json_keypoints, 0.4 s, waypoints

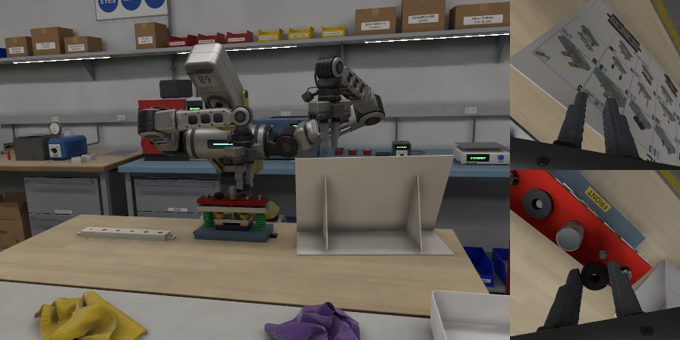R 305 133 170, 0 0 -100, -83 56 0, 29. L 333 395 296, 0 0 -100, -66 75 0, 19. Base. Camera 1564 522 467, -95 -27 -19, -26 96 -4
{"right": {"points": [304.5, 132.8, 289.5, 325.0, 119.0, 169.6, 284.3, 146.3, 169.4]}, "left": {"points": [333.2, 394.5, 416.0, 320.5, 409.8, 296.0, 346.4, 380.2, 295.9]}, "base": [0.0, 0.0, 0.000]}

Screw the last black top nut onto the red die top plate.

{"right": {"points": [293.8, 135.0, 275.6, 302.2, 130.3, 155.6, 284.4, 139.9, 155.7]}, "left": {"points": [333.2, 394.5, 415.9, 320.5, 409.8, 295.9, 346.4, 380.2, 295.9]}, "base": [-0.1, 0.0, 0.000]}
